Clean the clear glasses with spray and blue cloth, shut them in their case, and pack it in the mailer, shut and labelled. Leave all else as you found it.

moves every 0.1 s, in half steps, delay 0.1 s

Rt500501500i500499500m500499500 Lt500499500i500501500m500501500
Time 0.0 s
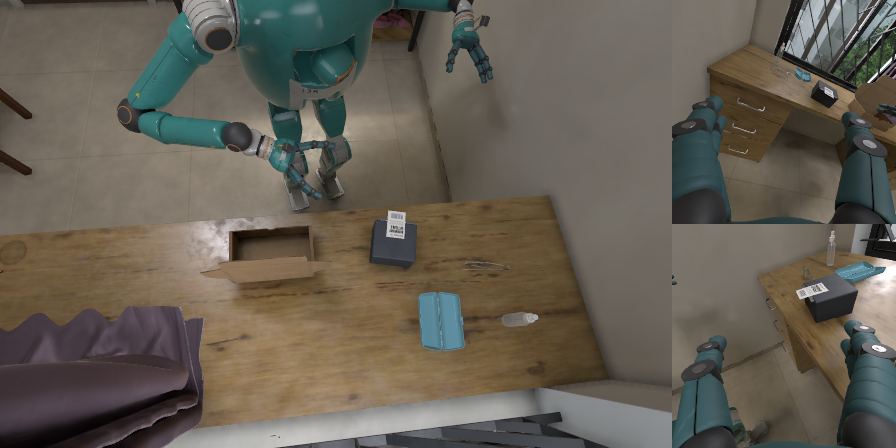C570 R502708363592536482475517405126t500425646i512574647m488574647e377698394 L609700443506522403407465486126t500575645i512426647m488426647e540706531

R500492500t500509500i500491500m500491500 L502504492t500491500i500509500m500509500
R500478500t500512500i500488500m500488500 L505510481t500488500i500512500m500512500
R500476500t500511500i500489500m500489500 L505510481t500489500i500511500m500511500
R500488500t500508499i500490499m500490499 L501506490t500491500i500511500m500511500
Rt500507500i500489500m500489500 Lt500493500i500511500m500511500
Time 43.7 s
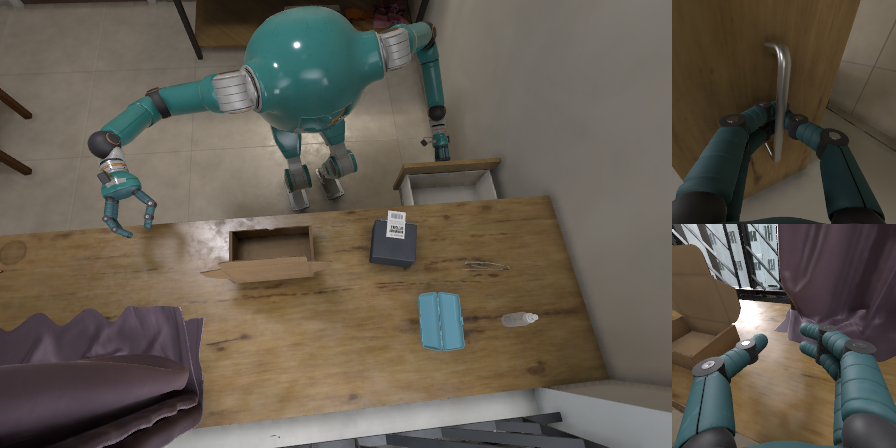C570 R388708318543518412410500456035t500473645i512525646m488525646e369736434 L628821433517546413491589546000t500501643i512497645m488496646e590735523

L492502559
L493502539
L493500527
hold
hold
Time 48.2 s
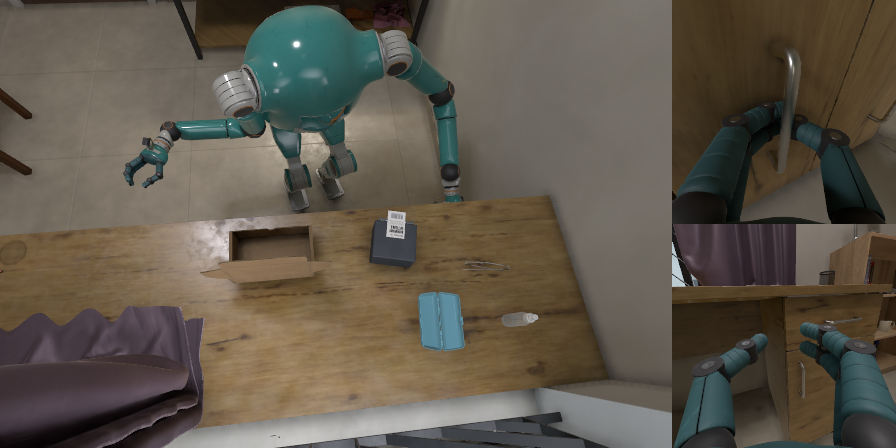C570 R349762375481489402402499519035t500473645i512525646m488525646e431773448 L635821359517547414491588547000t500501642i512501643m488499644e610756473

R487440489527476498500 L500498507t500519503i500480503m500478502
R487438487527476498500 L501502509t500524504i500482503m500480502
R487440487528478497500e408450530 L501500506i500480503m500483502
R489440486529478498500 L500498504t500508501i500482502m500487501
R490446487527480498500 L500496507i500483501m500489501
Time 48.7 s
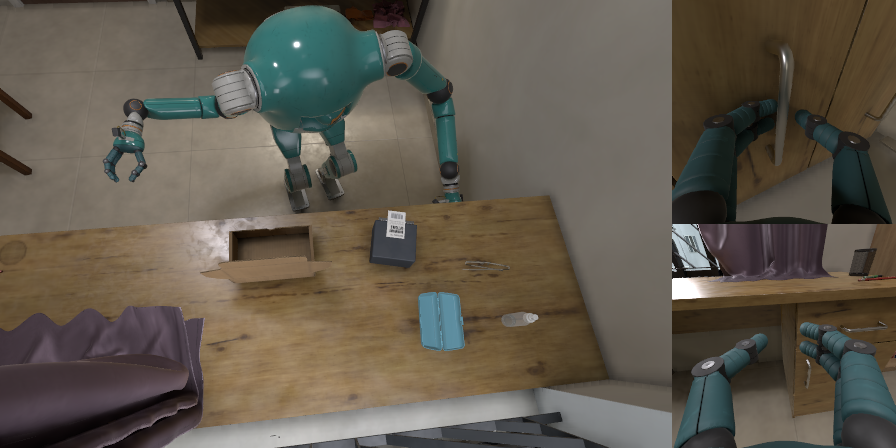C570 R346746372503516401400499497035t500473645i512525646m488525646e406760458 L635821362517547413491588546027t500525645i512482645m488479646e609756476

R493468493515488498500 L497488518i500486501
R496488498504496500500 L495480534i500489501m500498501
R500498500 L490472553i500500501m500503500
L487466567i500506500m500505500
L485464568i500508500
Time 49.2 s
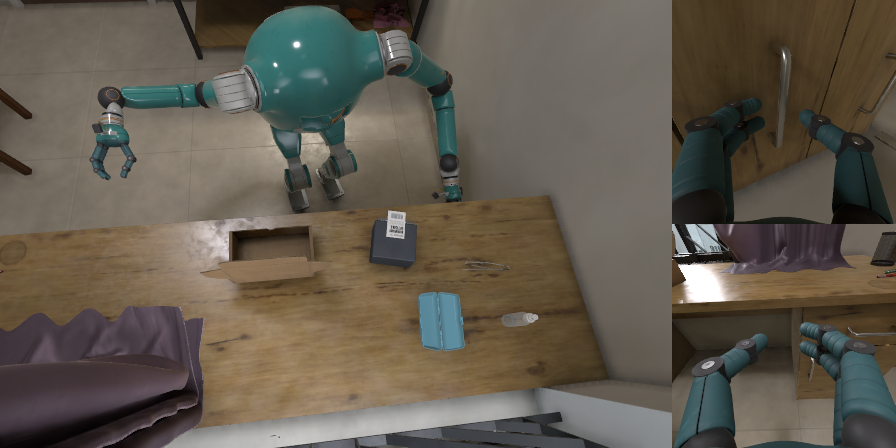C570 R345741371511526404401500489035t500473645i512525646m488525646e399755459 L634816371517547413491588546039t500526646i512468647m488472647e608751488

L486464565
L489468558
L491474547
L495486526
hold
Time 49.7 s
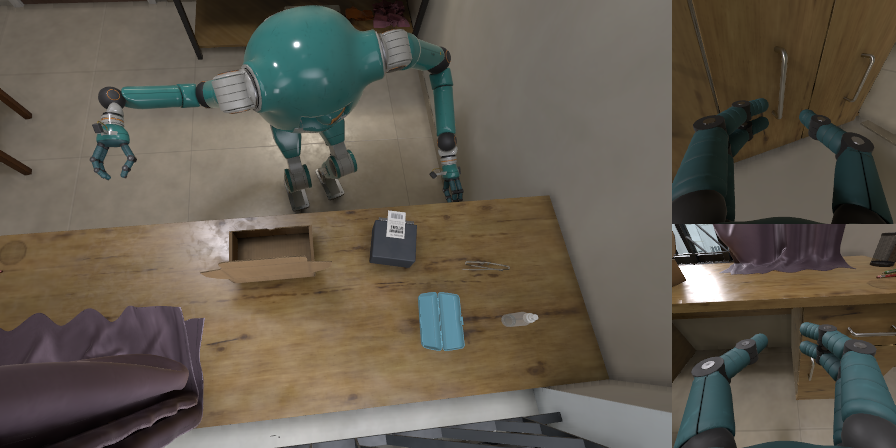C570 R345741371511526404401500489035t500473645i512525646m488525646e399755459 L631807387518547413491588546034t500526646i512475647m488475647e606744502

L500502500500502500500
hold
L500500500
hold
hold
R498500501
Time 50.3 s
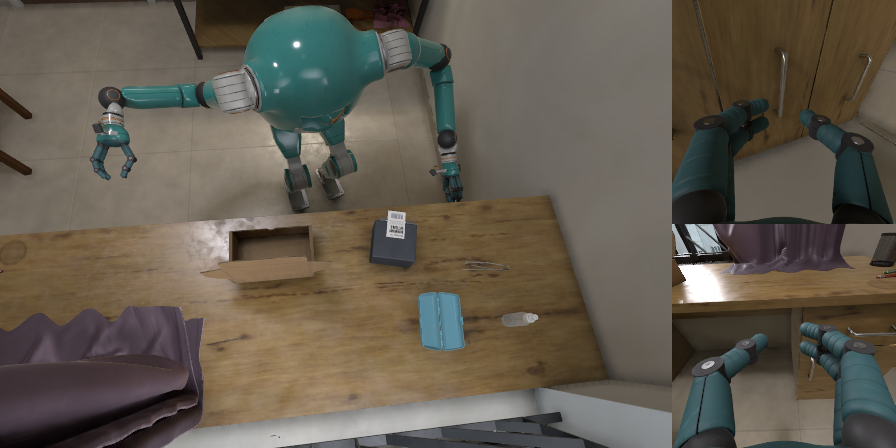C570 R345741371511526404401500489035t500473645i512525646m488525646e399755459 L630807387517547413491588546034t500526646i512475647m488475647e606744502

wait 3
R500496500 L500498500
R500488500e497482511 L500488500e498492501
R500478500e497466518 L502476499e498482501
R501468502e497456518 L502466499e500470500
R500458500e496452516 L500458500e501462502
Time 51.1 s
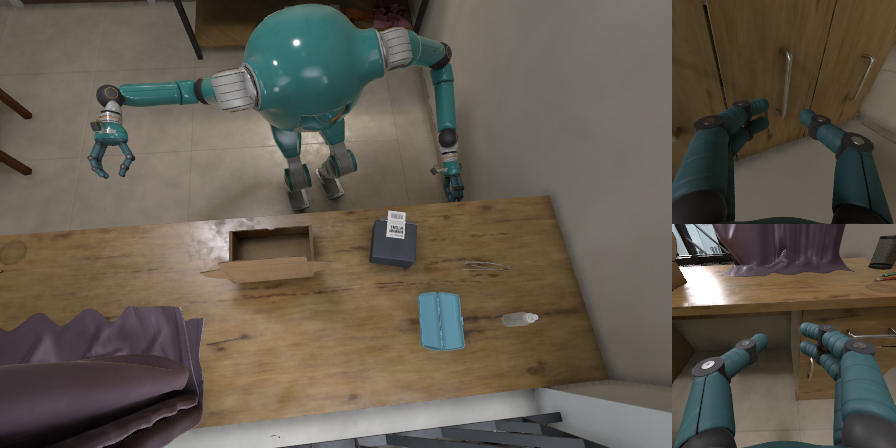C570 R345737371511526404401500489035t500473645i512525646m488525646e398748462 L631803387517547413491589546034t500526646i512475647m488475647e606740503

R500450500498500501500e492446517 L499448498499500498500e502456503
R500450500e491448515 L499448498e504456502
R500458500e495456510 L502456499e503460501
R500462500e495460508 L502460499e500464500
R500460500e495460508 L500460500e501464502
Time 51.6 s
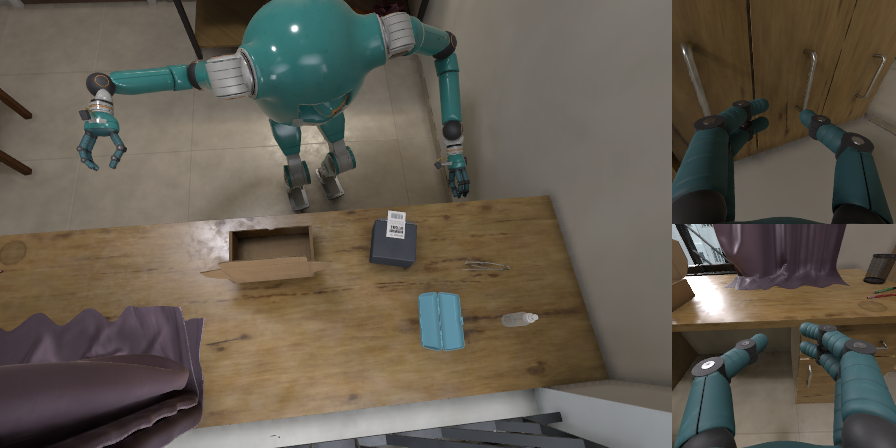C570 R345724371511525404401500489035t500473645i512525646m488525646e397735466 L631790387517546413492589545034t500526646i512475647m488475647e606728503

R500460500e494460506 L500462500e501464502
R500460500499500498500e494460506 L499460498498500501500e500462500
R500462500e496460505 L500460500e500462500
R500462500e496460505 L502460499e500462500
R500460500e494460506 L502458499e500462500
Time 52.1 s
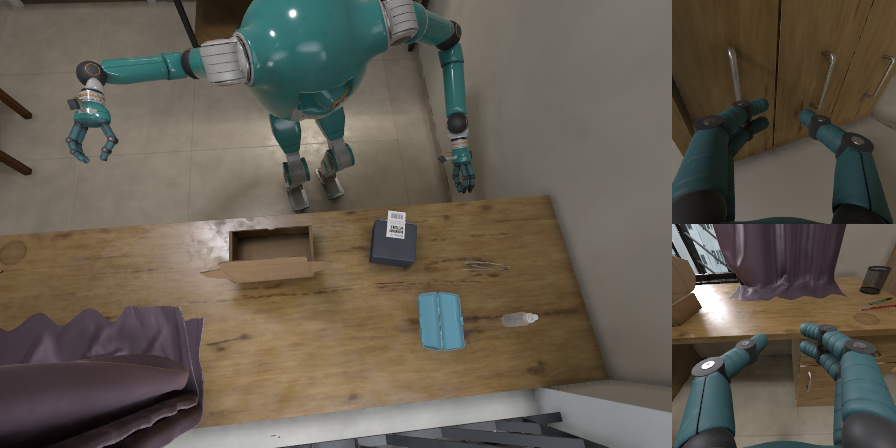C570 R344713371511525404401500489035t500473645i512525646m488525646e395724468 L631778387517545412491589544034t500526646i512475647m488475647e607718504

R500460500e494460506 L500460500e500462500
R500462500e495460508 L500462500e500462500
R500460500e495460508 L500460500e500460500
R500462500e495460508 L500462500e500460500
R500462500e494460509 L500462500e499460498
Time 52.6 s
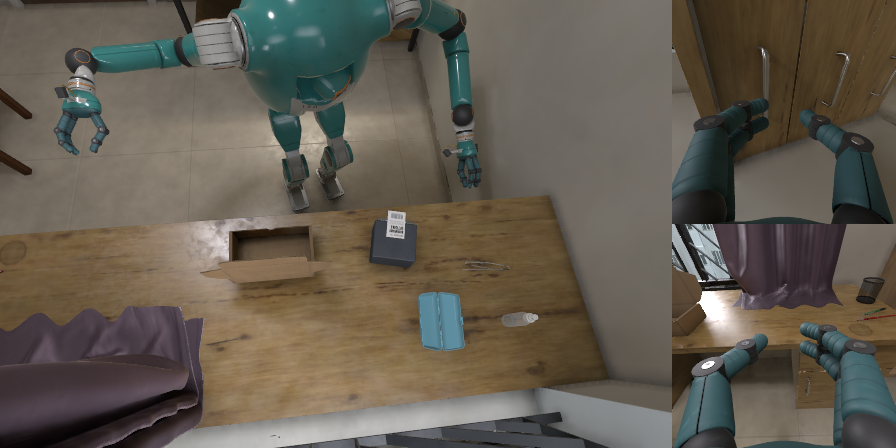C570 R345702371511524404401500489035t500473645i512525646m488525646e394713470 L631767386517545412491589544034t500526646i512475647m488475647e607707504

R500464500e495458510 L499466503e497462499
R500470500e495462510 L498476504e496464498
R500480500503500501500e496470509 L499488505503500501500e496474498
R500494500e495482508 L499500505e497488499
Re497492507 L499504503e500498500
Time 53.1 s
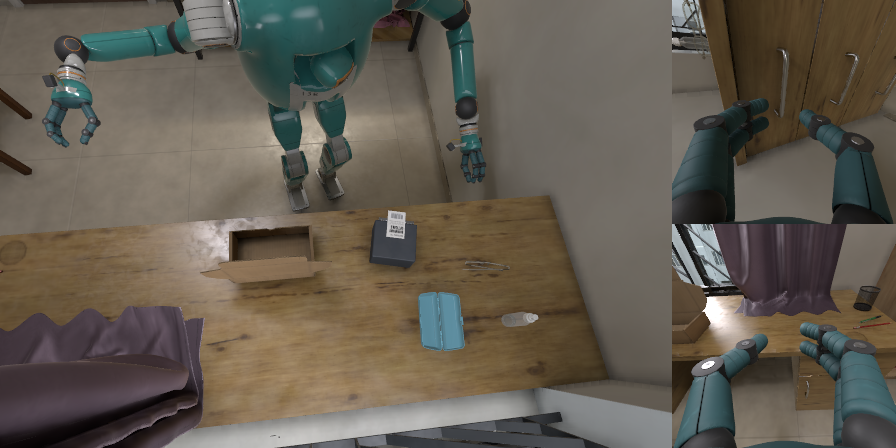C570 R345694371511526404401500489035t500473645i512525646m488525646e393704472 L631760387517546413491589545034t500526646i512475647m488475647e606699503

L500500500e502500499
hold
hold
R533506489501490502500t500496500i500504500m500504500 L498480504502488511500t500503500i500497500m500497500
R569514479501480502500i500505500m500505500 L498460508506478522500t500505500i500495500m500495500
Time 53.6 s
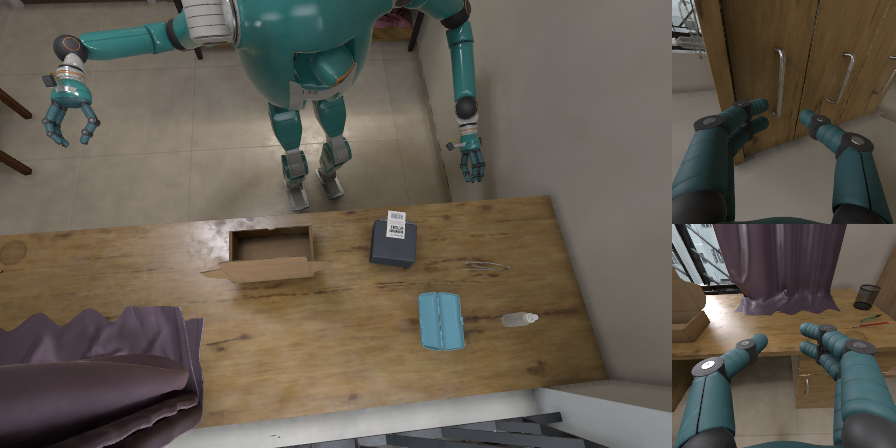C570 R345695371511526404401500488035t500473645i512525646m488525646e393704472 L631761388517547413490588546034t500526646i512475647m488475647e605699504

R586518471501476502500 L497454511506476525500
R595518468501474502500 L497454511504474526500
R598518468503472501500 L497454511504474526500
R596518469503472501500 L499454510506476525500
R598520468501472502500 L499454510506476525500
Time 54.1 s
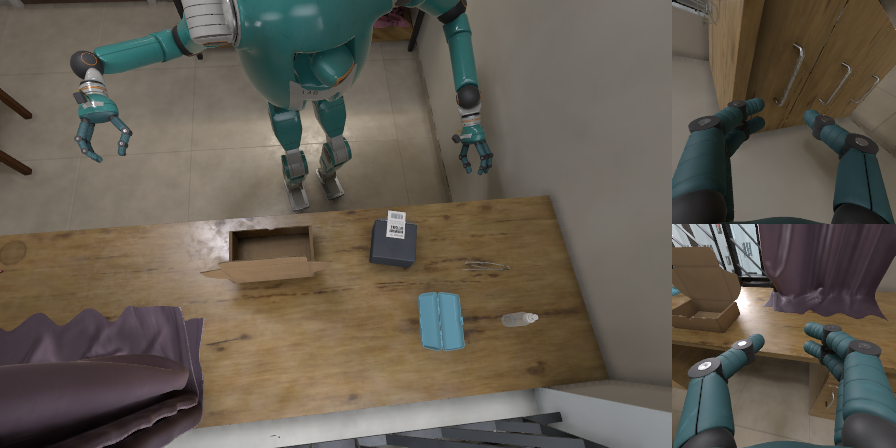C570 R371700363534528410406499465044t500469645i512530646m488530646e396708470 L630749391525556421458580544043t500531646i512471647m488470647e603698509

R597520467501472502500 L499456510506476525500
R597518467503472501500 L497456511506474525500e505494501
R597518467503472501500 L497454511506474525500
R595520468503472501500e499522463 L497454511504476526500
R598520468501472502500 L495452510504478526500
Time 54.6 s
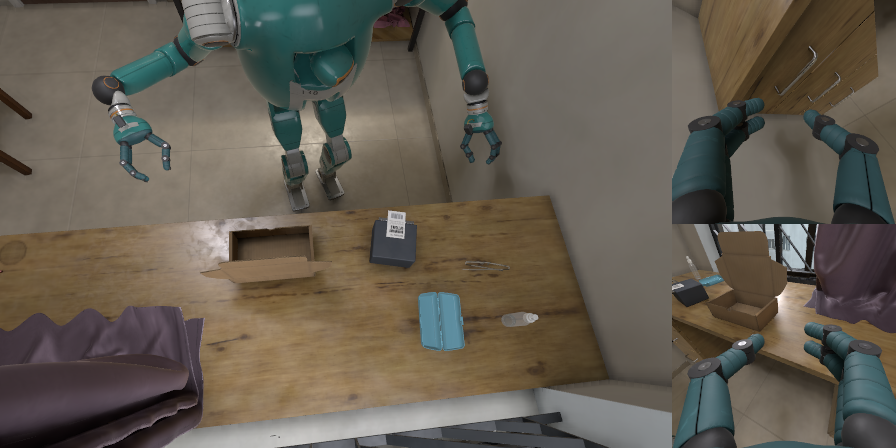C570 R399705354556530423419499441044t500469645i512530646m488530646e396713463 L630737395527567431431564535044t500531646i512470647m488470647e604697509

R597518467501472502500 L490450511505482527500
R597518467503472501500 L486450511505486532500
R597518467503472501500 L478448511504492533500
R598518468501472502500 L470448512502498534500
R597518471502474503500e503522435 L463454513501508532500
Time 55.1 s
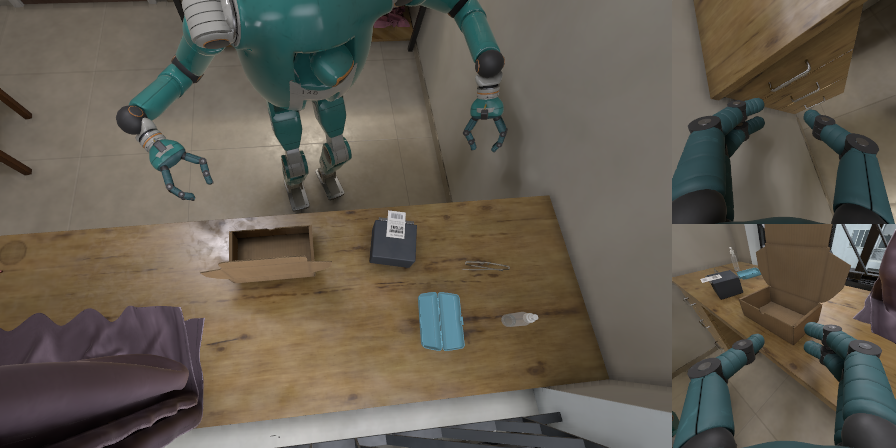C570 R427711346574532441438499422044t500469645i512530646m488530646e395718448 L625723398515576437412539527044t500531646i512470647m488470647e609690508

R598518473502474503500 L457462510499518529500
R600514476501472502500 L455472507496526524500
R603512484499472503500 L456478505492530521500
R604510493500474504500 L459484502492530517500
R603508500500474507500e521514438 L459488502491532515500
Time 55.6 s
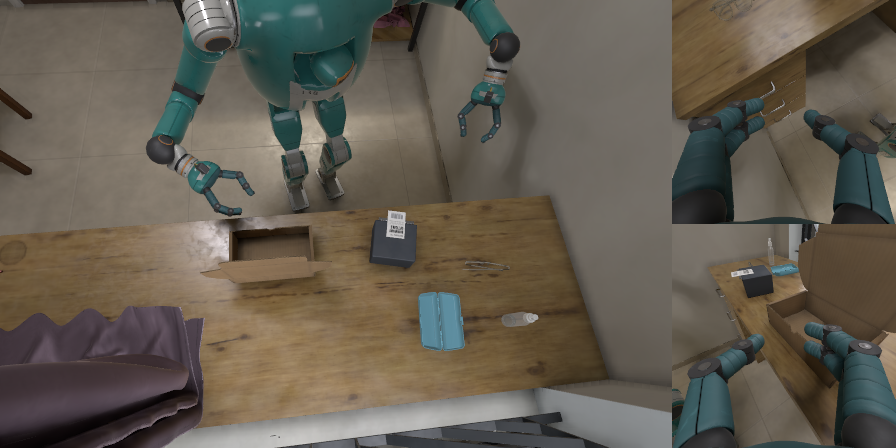C570 R455715341586534462460498408044t500469645i512530646m488530646e397723430 L613714400483574435412519544044t500531646i512470647m488470647e610687510

R602504506497472507500 L459490502489532513500
R603500512497472507500 L461492501489532513500
R602500522498474508500 L461492501490532511500
R602496529498476508500e534510449 L461492501490532511500
R601494535495476508500e541510452 L460494499488534512500
